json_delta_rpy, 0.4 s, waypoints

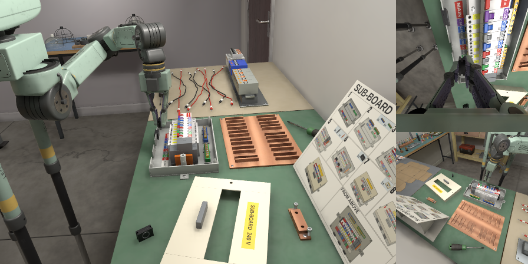R 543 24 121, 0 -9 -100, 99 -12 1, 12. Base. Camera 664 -850 527, -1 88 -47, 100 -3 -6

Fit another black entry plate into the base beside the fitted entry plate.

{"arm": {"position": {"x": -30.7, "y": 18.8, "z": -51.3}, "rotation": {"roll": -0.7, "pitch": 0.8, "yaw": 7.1}, "grip": 0.00}, "base": {"forward": 0.2, "left": -0.1, "turn_left": 0.0}}
